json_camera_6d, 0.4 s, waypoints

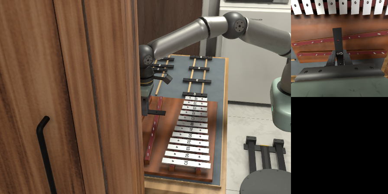R 0 49 1330, 3 84 53, -20 53 -83, 24. Base. Camera 1714, -3 -85 -53
{"arm": {"position": [0.000, 0.049, 1.330], "rotation": [0.980, 0.080, -0.182, -0.197, 0.529, -0.825], "gripper": 0.024}, "base": [0.000, 0.000, 0.000]}

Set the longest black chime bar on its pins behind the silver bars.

{"arm": {"position": [-0.004, 0.063, 1.307], "rotation": [0.980, 0.081, -0.183, -0.198, 0.527, -0.826], "gripper": 0.021}, "base": [0.000, 0.000, 0.000]}
